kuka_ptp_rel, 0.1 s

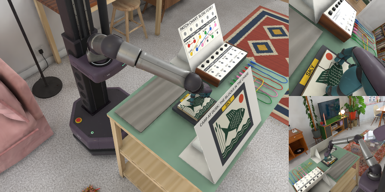R joints 23 57 51 67 -5 62 -78, 628 135 801, 0 -1 -100, 4 100 -1, 66, tips 15 6 124, 24 87 125, 6 87 125, -10 40 62, -21 39 56. Torso joints 497. Base. Camera 955 -614 1725, -43 48 -76, 74 68 1

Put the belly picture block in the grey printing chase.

PTP_REL {A1 -0.27, A2 -0.52, A3 0.14, A4 -1.23, A5 0.19, A6 1.42, A7 0.42}
GRIP(65.8)
SET_ring({ring_x 0.1, ring_y -0.1, ring_z 1.7})
